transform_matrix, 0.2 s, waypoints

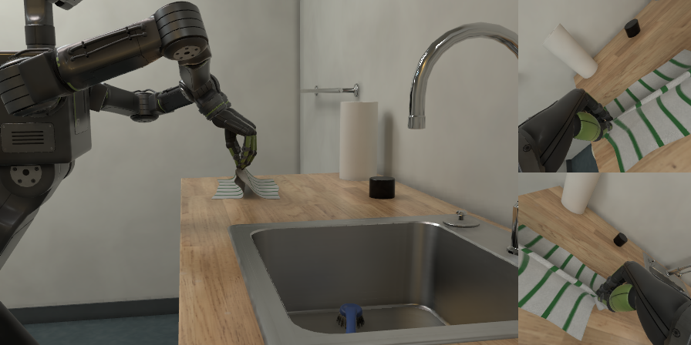R 481 10 996, 1 1 -100, 99 -13 0, 0, tips 14 43 124, 22 50 126, 4 50 126, -13 47 122, -27 49 110. L 510 240 993, 0 0 -100, -99 13 0, 0, tips 15 -40 124, 22 -51 126, 5 -48 125, -12 -47 122, -28 -49 109. Camera 341 -1313 1174, 14 98 -15, 99 -14 -1
right matrix: 0.127 0.992 0.005 0.481 0.992 -0.127 0.013 0.010 0.014 0.004 -1.000 0.996; gripper: 0.000; thumb: 0.014 0.043 0.124; index: 0.022 0.050 0.126; middle: 0.004 0.050 0.126; ring: -0.013 0.047 0.122; little: -0.027 0.049 0.110
left matrix: -0.127 -0.992 -0.004 0.510 -0.992 0.127 -0.005 0.240 0.005 0.004 -1.000 0.993; gripper: 0.000; thumb: 0.015 -0.040 0.124; index: 0.022 -0.051 0.126; middle: 0.005 -0.048 0.125; ring: -0.012 -0.047 0.122; little: -0.028 -0.049 0.109

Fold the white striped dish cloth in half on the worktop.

right matrix: 0.118 0.993 0.004 0.450 0.993 -0.118 0.003 0.014 0.004 0.003 -1.000 1.020; thumb: 0.022 0.084 0.098; index: 0.018 0.025 0.112; middle: 0.005 0.036 0.118; little: -0.027 0.050 0.110
left matrix: -0.124 -0.992 -0.007 0.479 -0.992 0.124 -0.006 0.242 0.006 0.007 -1.000 1.018; thumb: 0.022 -0.082 0.098; index: 0.017 -0.024 0.111; middle: 0.005 -0.037 0.118; ring: -0.012 -0.048 0.122
